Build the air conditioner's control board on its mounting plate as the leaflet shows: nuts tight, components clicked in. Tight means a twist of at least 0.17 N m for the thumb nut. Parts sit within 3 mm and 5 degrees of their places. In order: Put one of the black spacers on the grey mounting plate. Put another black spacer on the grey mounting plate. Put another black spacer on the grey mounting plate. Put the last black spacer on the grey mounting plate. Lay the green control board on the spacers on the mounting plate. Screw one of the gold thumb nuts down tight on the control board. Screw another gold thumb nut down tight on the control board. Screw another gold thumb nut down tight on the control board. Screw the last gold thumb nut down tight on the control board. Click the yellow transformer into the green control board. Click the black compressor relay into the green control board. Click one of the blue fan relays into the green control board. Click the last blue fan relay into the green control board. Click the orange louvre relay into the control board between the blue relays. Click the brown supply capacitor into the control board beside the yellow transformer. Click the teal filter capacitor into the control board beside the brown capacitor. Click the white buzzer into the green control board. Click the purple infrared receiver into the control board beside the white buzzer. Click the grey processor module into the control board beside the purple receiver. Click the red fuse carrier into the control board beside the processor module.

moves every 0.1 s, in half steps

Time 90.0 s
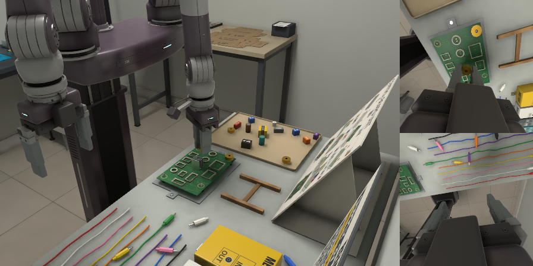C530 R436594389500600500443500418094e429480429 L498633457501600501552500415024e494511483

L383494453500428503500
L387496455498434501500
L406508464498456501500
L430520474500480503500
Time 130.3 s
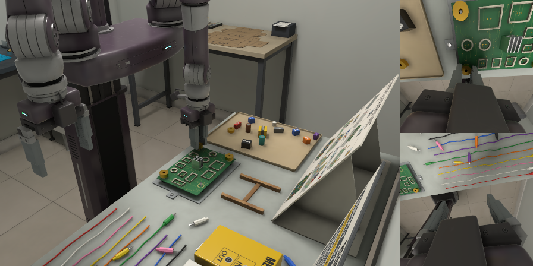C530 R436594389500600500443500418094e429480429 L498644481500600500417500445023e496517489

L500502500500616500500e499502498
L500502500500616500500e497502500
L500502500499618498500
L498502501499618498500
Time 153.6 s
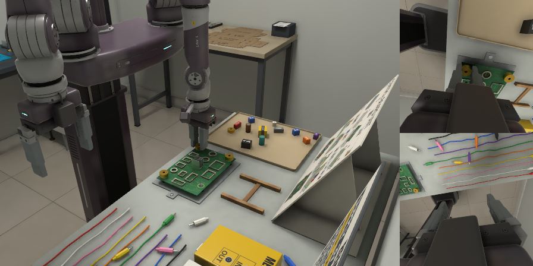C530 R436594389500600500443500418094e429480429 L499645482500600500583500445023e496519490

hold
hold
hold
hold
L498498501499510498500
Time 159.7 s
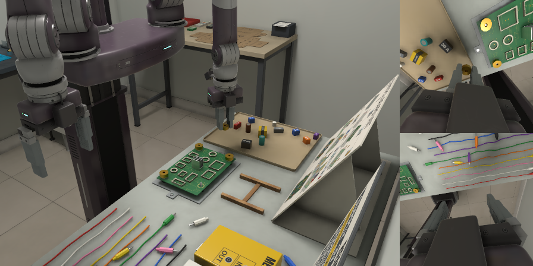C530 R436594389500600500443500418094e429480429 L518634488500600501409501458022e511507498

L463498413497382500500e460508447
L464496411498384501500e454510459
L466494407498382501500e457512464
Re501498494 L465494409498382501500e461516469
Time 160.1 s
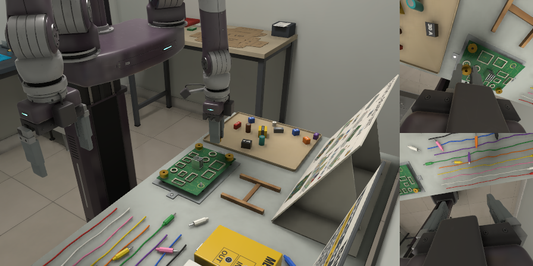C530 R436594389500600500443500418094e429480430 L511633469501600501473501404022e502509488

L467494408498382501500
L467494408497382500500
L467496408497384500500
L467494408498390501500
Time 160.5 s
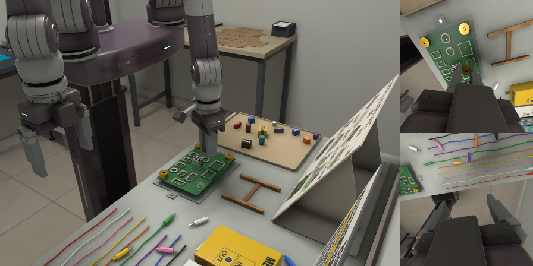C530 R436594389500600500443500418094e429480429 L505632452501600501546501411022e495514482

L472504422498418501500
L478518442497460500500
L486526466
L494524487
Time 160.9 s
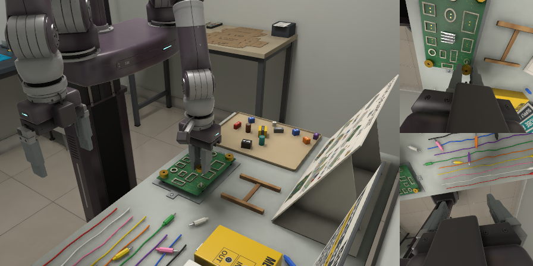C530 R436594389500600500443500418094e429480429 L499636436500600501582500442022e491522477

L499516498
hold
hold
L500498503
hold
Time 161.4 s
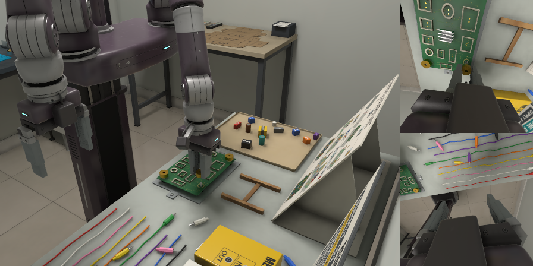C530 R436594389500600500443500418094e429480429 L499638435500600500582500442022e491524477

hold
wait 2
L500508503
L500516503
L501520502
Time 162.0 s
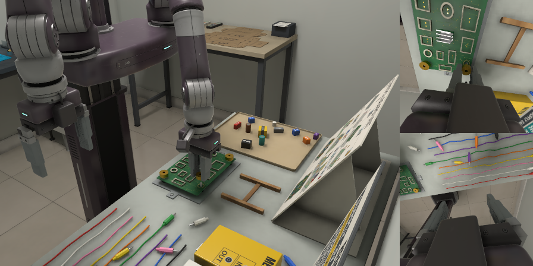C530 R436594389500600500443500418094e429480429 L499640436500600500582500442022e491526476

L501520502
L500516503
L500512503
L500508503
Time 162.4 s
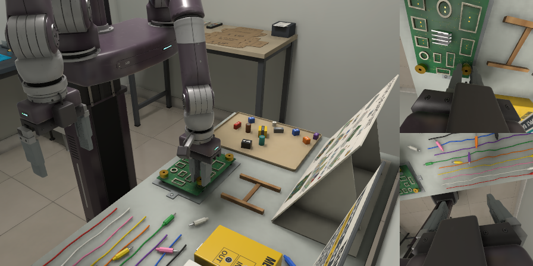C530 R436594389500600500443500418094e429480429 L499644436500600500582500442022e491530476

L500508503
hold
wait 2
L500498503
hold
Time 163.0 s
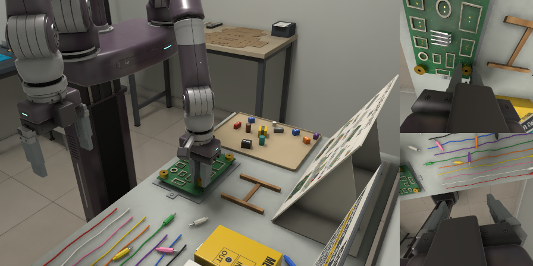C530 R436594389500600500443500418094e429480429 L499645436500600500581500442022e491530476

hold
hold
L500500503500528500506
L500502503500560500500
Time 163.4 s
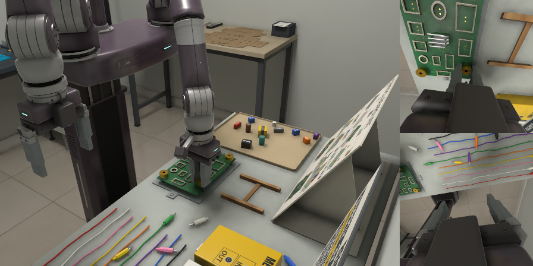C530 R436594389500600500443500418094e429480429 L499645436500600500573500431022e491530476

L500502503500588500500
L498502501500608500500
L500502500500616500500
L500502500500618500500
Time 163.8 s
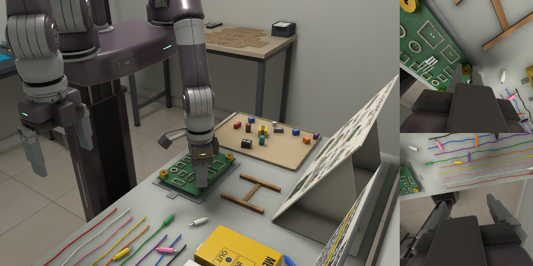C530 R436594389500600500443500418094e429480429 L499645436500600500514500401023e491531476

L500502500500618500500
L500502500500618500500
L500502500498618501500
L500502500497618500500
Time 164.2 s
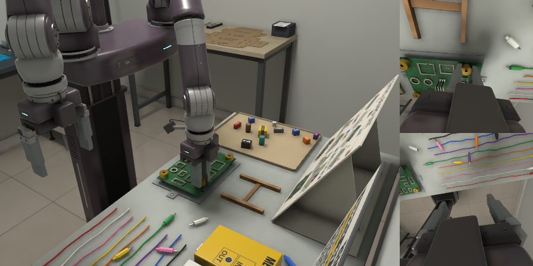C530 R436594389500600500443500418094e429480429 L499645436500600500426500433023e491531476

L499502498499618498500
L499500498499618498500
L499500498500618500500
L499500498500618500500
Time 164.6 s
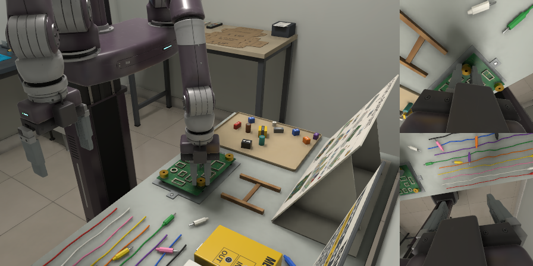C530 R436594389500600500443500418094e429480429 L499645436500600501400500502023e491531476

L497500500498618501500
L497500500497620500500
L497500500497618500500
L497500500498618501500
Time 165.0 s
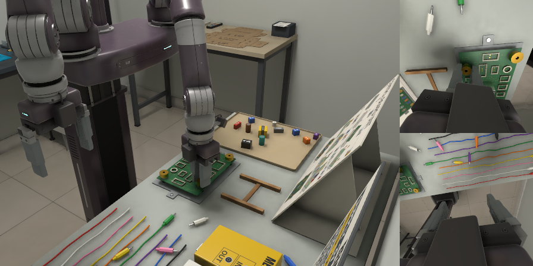C530 R436594389500600500443500418094e429480429 L500645436500600500446500584023e491531476

L497500500500620500500
L496500501500618500500
L496500501498618501500
L496500501498618501500
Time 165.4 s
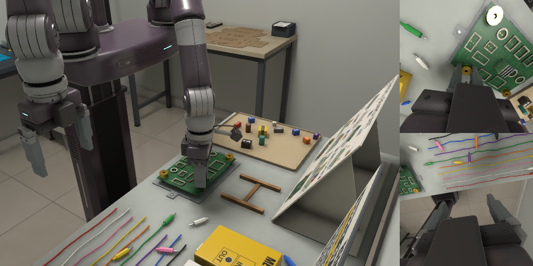C530 R436594389500600500443500418094e429480429 L500645436500600500529500596023e491531476

L497500502498618501500
L497500502498614501500
L497500502500598500500
L497500502500578500500
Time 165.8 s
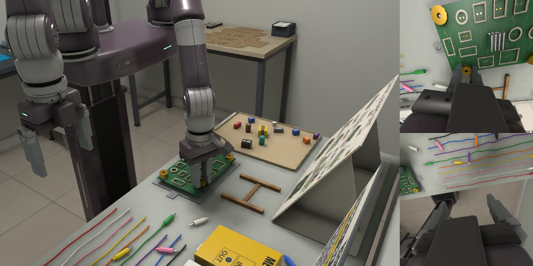C530 R436594389500600500443500418094e429480429 L499645436500600501584500555023e491531476

L497500502498546501500
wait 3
L500498503500500500500
hold
hold
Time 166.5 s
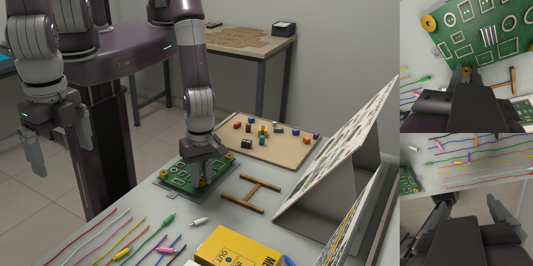C530 R436594389500600500443500418094e429480429 L499645436500600500593500537023e491531476

hold
L498498501500480500511
L497500502500456500500
L498500504500428500500
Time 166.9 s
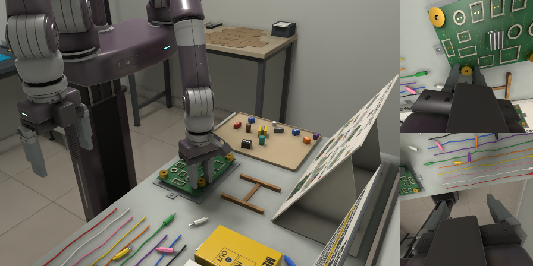C530 R436594389500600500443500418094e429480429 L499645436500600500583500556034e491531476

L500500503500404500500
L501498502498388501500
L500498503498382501500
L500498503500380500500
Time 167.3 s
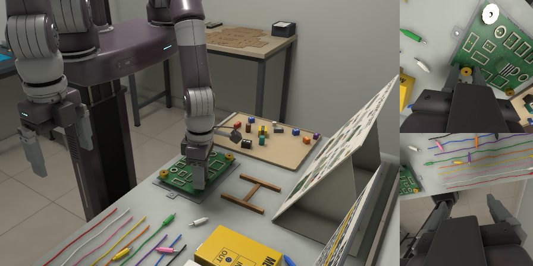C530 R436594389500600500443500418094e429480429 L499645436500600500515500599034e491531476

L498498501500380500500
L498498501500380500500
L500498503500380500500
L500498503500380500500
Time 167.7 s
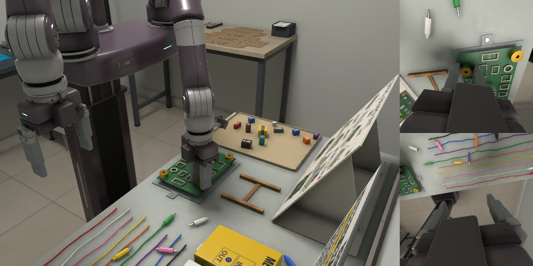C530 R436594389500600500443500418094e429480429 L499645436500600500441500581034e491531476

L500498503500378500500
L500498503500378503500
L501498502498380501500
L501498502500380500500
